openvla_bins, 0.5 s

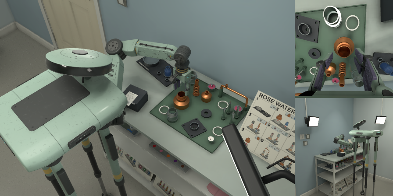R 185 -47 1781, 7 66 75, -67 -52 52, 62. Base. Camera 1442, -7 -66 -75

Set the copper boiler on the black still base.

129 141 142 128 128 128 132 128 128 128
